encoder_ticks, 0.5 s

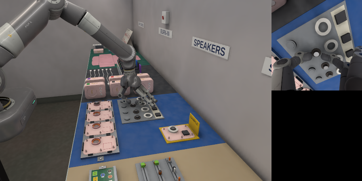R joints -50 51 -36 94 20 52 21, 617 233 822, 7 -5 -100, 83 -56 8, 24, tips 0 -25 158, 30 122 159, 0 22 160, -30 125 157. Torso joints 730. Base. Camera 419 -644 1307, 22 89 -41, 97 -25 -2
1476,2625,1637,3114,2278,2636,2290,24,0,-25,158,30,122,159,0,22,160,-30,125,157,730,0,0,2048

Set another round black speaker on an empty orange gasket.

1480,2632,1643,3115,2287,2624,2289,25,0,-25,158,30,126,156,0,23,160,-30,125,157,730,0,0,2048
